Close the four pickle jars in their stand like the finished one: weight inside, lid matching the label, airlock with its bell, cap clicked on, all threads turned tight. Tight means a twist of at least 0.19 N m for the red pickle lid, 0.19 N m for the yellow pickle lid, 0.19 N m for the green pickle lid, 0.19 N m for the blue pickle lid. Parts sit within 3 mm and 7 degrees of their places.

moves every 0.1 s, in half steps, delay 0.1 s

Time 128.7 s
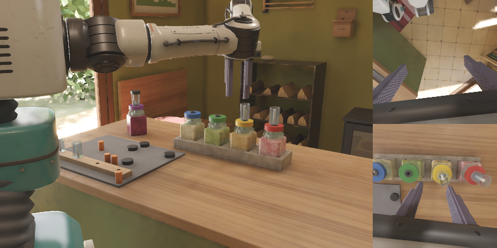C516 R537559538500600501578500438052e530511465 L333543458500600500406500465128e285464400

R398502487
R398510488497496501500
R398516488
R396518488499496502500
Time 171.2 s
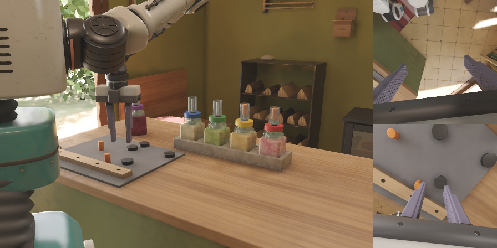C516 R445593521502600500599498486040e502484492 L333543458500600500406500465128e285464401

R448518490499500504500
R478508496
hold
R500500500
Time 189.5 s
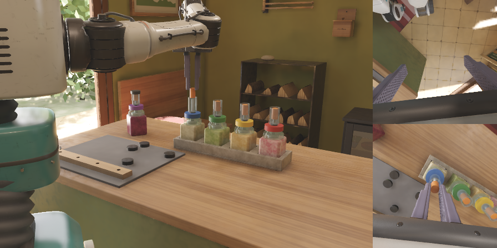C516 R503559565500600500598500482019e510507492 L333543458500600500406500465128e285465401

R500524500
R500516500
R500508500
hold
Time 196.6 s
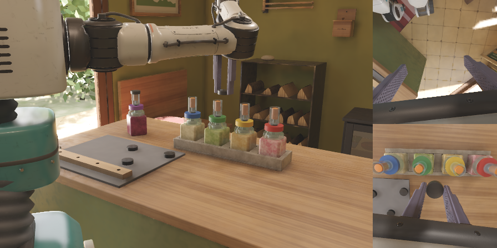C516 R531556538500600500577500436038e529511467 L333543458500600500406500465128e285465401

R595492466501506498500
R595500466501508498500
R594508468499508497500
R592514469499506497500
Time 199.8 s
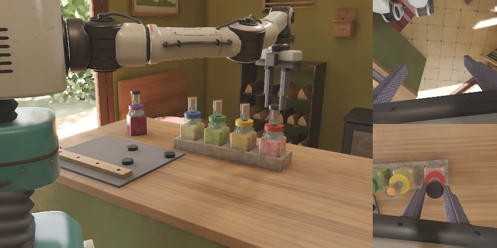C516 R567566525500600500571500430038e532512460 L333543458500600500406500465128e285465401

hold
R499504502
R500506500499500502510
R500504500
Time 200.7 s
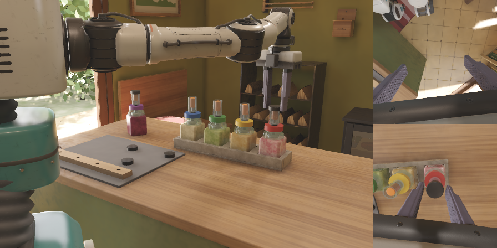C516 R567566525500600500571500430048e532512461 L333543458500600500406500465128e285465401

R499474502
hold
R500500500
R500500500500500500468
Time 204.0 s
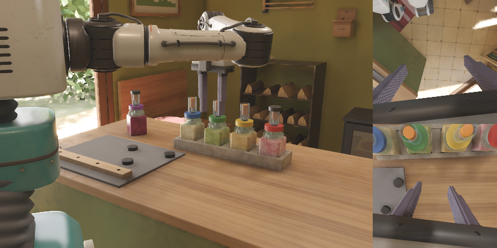C516 R516571523501600500573499432058e534514451 L333543458500600500406500465128e285464400

R400542495
R401544496
R403544497501498503500
R403546497
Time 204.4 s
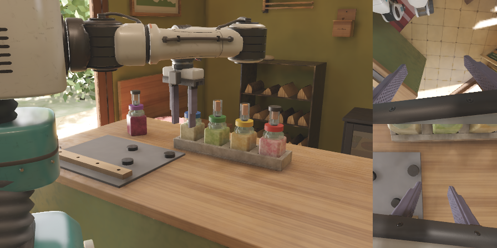C516 R494580522501600500574499433058e533513457 L333543458500600500406500465128e285464400

R404548495499498502500
R404548495499496502500
R405548498
R406548496e460502569
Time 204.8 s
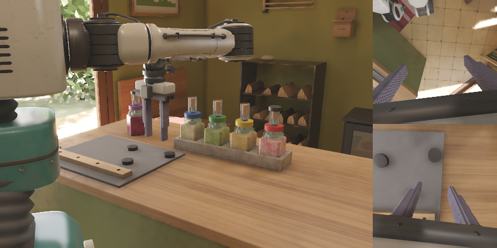C516 R472591521500600500576500435058e528513469 L333543458500600500406500465128e285464400

R410546497500498500500e456500569
R424540498
R446532497
R471518498501498503500
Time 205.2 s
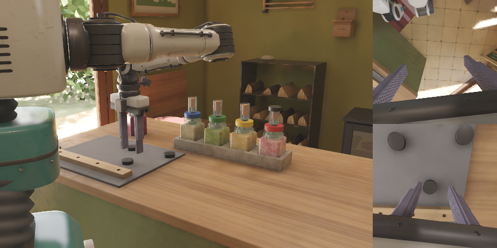C516 R454600521501600500577499436058e518514484 L332543458500600500406500465128e285464400

R492506499
hold
hold
R500510500
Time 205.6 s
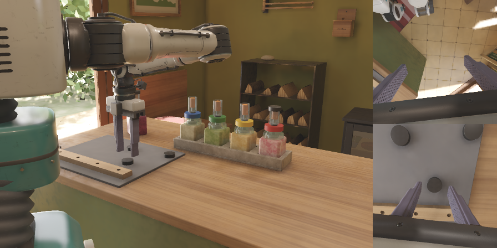C516 R452602521500600500577500436058e516515486 L333543458500600500406500465128e285464400

R498522499
R498530499
R500532500
R502524501
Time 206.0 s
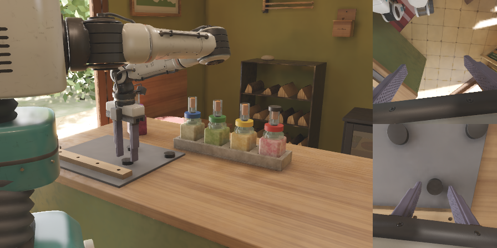C516 R452608520500600500577500436058e515517487 L333543458500600500406500465128e285464400

R499514502
hold
R500502500
R500500500500500500473
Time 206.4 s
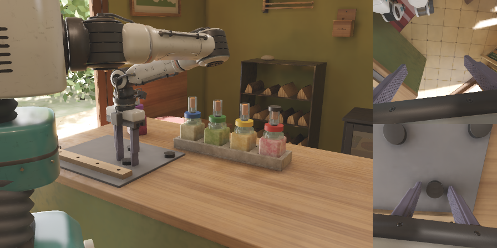C516 R452610521500600500577500436058e515517487 L333543458500600500406500465128e285464400

hold
hold
hold
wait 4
R510484502
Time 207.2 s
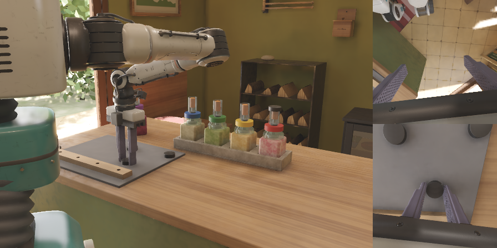C516 R452610521500600500577500436038e515517487 L333543458500600500406500465128e285464400

R524464504
R548452509
R568446512
R580444514
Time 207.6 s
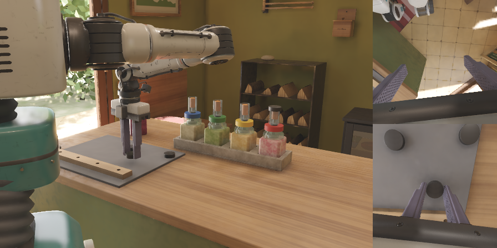C516 R457603522500600500577500436038e519515483 L332543458500600500406500465128e285464400

R581446517
R583448517499502497500
R583448517
R586448516
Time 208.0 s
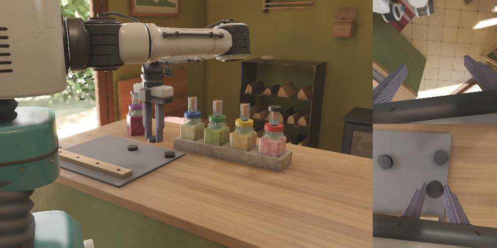C516 R475591525500600500577500436038e527513471 L333543458500600500406500465128e285464400

R586448516
R586450516
R585452518
R588454517500502500500
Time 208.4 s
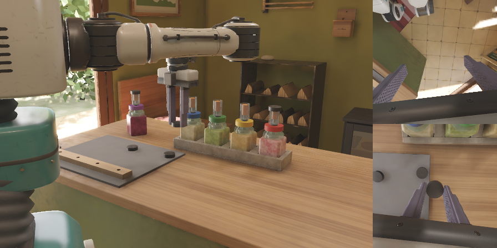C516 R494579529500600500577500436038e531512463 L333543458500600500406500465128e285464400

R588454517
R588454517
R589456519
R589458519
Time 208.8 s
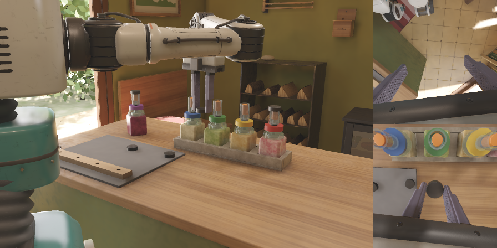C516 R513569532499600500576501435038e532512460 L333543458500600500406500465128e285464400

R589462518
R591466518
R587474519
R575488516
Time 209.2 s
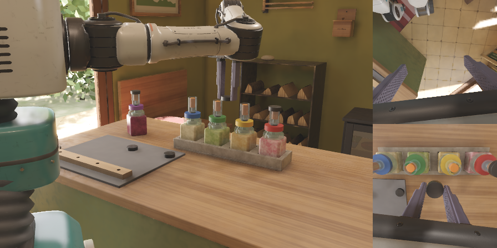C516 R533560536499600500576501435038e530511463 L333543458500600500406500465128e285464400

R557500512
R531502507
hold
hold
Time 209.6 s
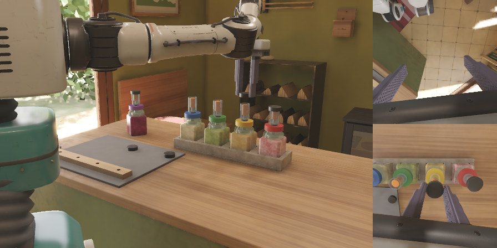C516 R546559538499600500576500435038e528511468 L333543458500600500406500465128e285464400

hold
R499508497510502491500
R494516494521502482500
R492518493525500479500
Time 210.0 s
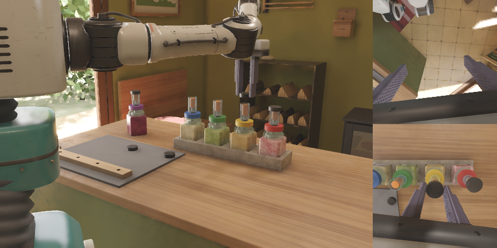C516 R546559538503600503576499435038e530511465 L333543458500600500406500465128e285464400

R495520496524500481500
R499518502521500484500
R501514503517498487500
R502506505511498493500
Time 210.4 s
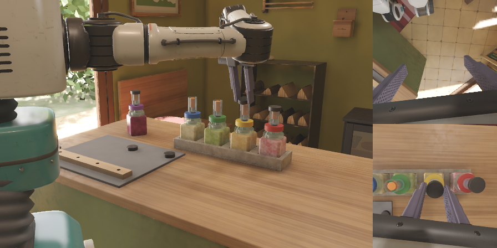C516 R545564537518596520575500434038e535512450 L333543458500600500406500465128e285464400

R503502503
R503500503
R503500503
R501500503497500501500
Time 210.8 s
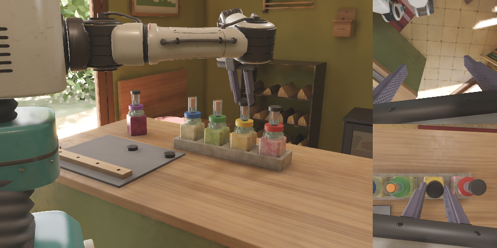C516 R545565538521595525576500435038e535512447 L333543458500600500406500465128e285464400

R501500503492500505500
R501502503486500510500
R502504501482500515500
R500504500481500517500
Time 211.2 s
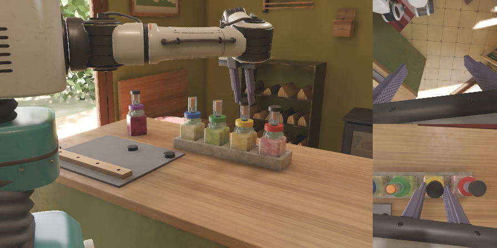C516 R546565539517597519576500435038e534512451 L333543458500600500406500465128e285464400

R500502500481500517500
R498502499482500515500
R498504499485500512500
R500504500489500507500
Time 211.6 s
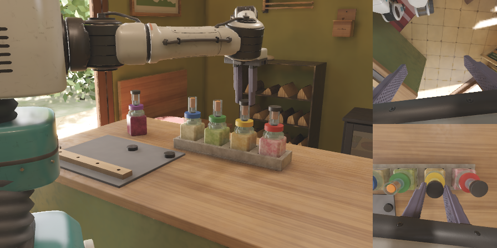C516 R546565539504600505576501435038e531511462 L333543458500600500406500465128e285464400

hold
R500502500
R501502498500500500500
R501500498
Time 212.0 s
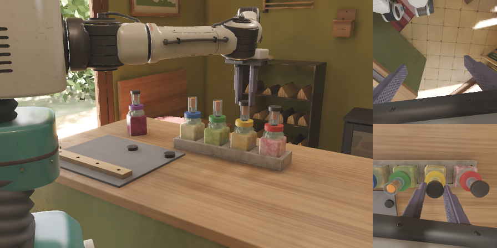C516 R546566539501600500576500435038e529511466 L333543458500600500406500465128e285464400

hold
hold
R500502500
R500506500499500502510
hold
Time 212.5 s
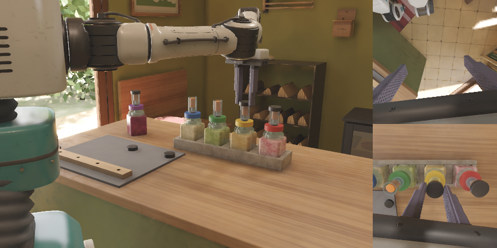C516 R546566538500600500576500435038e529511466 L333543458500600500406500465128e285464400

R499502502500500500500
hold
hold
hold
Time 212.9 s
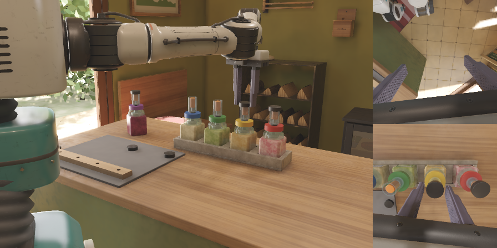C516 R546567539500600500576500435048e529511466 L333543458500600500406500465128e285464400

R500496500
R500480500
R500468500
R501476498
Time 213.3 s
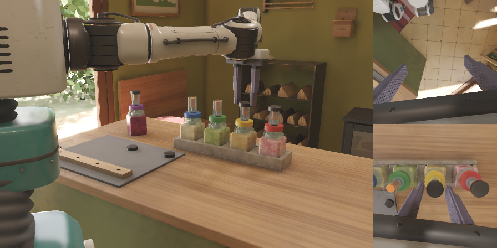C516 R546565539500600500576500435048e529511467 L333543458500600500406500465128e285464400

hold
R500500500
R500502500500500500468
hold
R500500500
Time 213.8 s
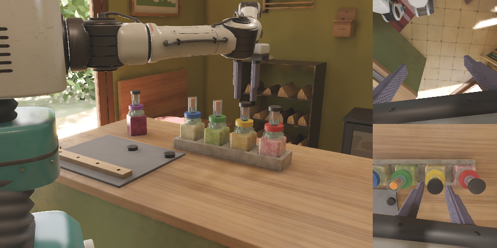C516 R546562539500600500576500435048e529511467 L333543458500600500406500465128e285464400

hold
hold
hold
R500502500
R500512500
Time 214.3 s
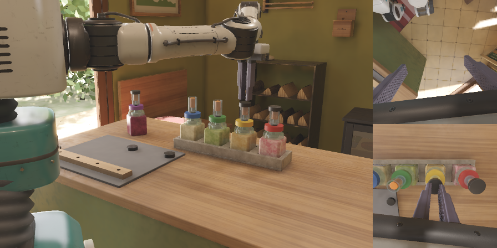C516 R546562539500600500576500435016e529511467 L333543458500600500406500465128e285464400

R500522500
R500524500
R500522500
R502530501
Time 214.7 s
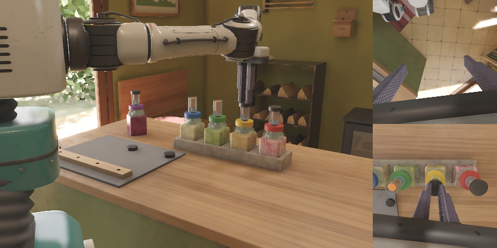C516 R546564539500600501576500435016e529511466 L332542458500600500406500465128e285464400

R502536501
hold
R502536501
hold
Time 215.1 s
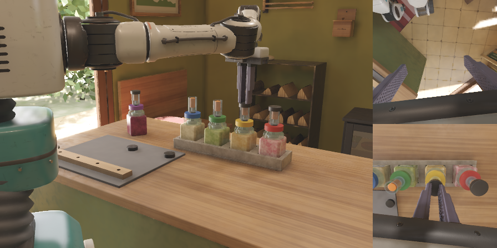C516 R546565538500600502576501435016e529511466 L332543457500600500406500465128e285464401

hold
R502514501
R496492501
R466476500
R429464496500500500540
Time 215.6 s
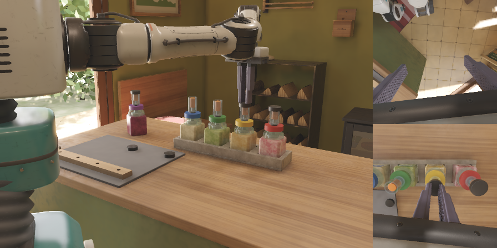C516 R545564539500600500576500435016e529511467 L333543458500600500406500465128e285464400

R408478494500498500540
R403500497500498500540
R403518497499498502540
R404528495499498502526
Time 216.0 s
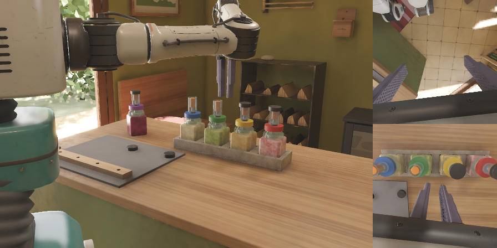C516 R527560538501600500577500436032e530511465 L332542458500600500406500465128e285464400

R408540494499498502500
R414550497499498502500
R420562497499498502500
R427570497499496502500
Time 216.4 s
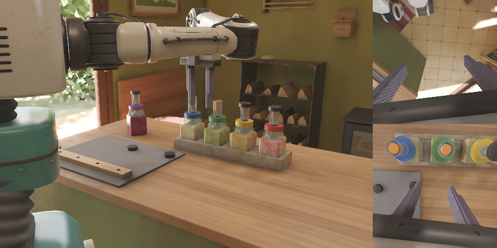C516 R507568537501600500578500437058e529512466 L333543458500600500406500465128e285464400

R435576498
R441580498
R449584499502498501500
R456582499502496501500e487508523
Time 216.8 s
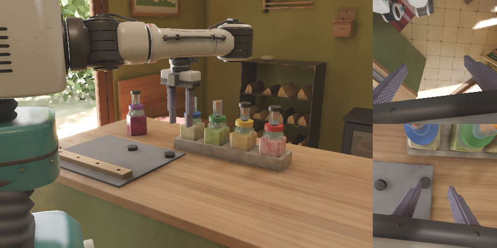C516 R492585536500600500579499438058e527514470 L333543458500600500406500465128e285464400

R467570498e489506526
R478554501
R489530500
hold
